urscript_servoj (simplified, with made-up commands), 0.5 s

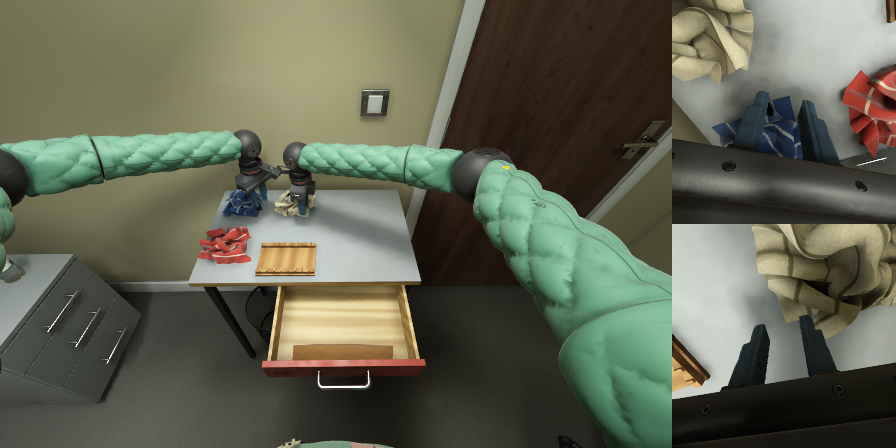R joints 77 10 -96 71 80 -78 -18, 862 116 847, 0 -1 -100, 99 -17 0, 30. L joints 84 42 -102 87 86 -73 -78, 860 263 886, -1 0 -100, -82 57 1, 30. Torso joints 758. Base. Head 0 46. Camera 149 5 1517, 69 0 -73, 0 -100 0
right: servoj([1.3382, 0.1755, -1.6824, 1.2351, 1.3918, -1.3543, -0.3100])
right: rq_move(184)
left: servoj([1.4593, 0.7374, -1.7857, 1.5253, 1.4925, -1.2761, -1.3687])
left: rq_move(186)
set_torso([0.758])
set_base([0.000, 0.000, 0.0000])
set_head([-0.0005, 0.8004])

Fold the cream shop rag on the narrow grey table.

right: servoj([1.3349, 0.1727, -1.6796, 1.2268, 1.3896, -1.3492, -0.3104])
left: servoj([1.4579, 0.7360, -1.7852, 1.5216, 1.4881, -1.2734, -1.3689])
set_base([0.000, 0.000, 0.0004])
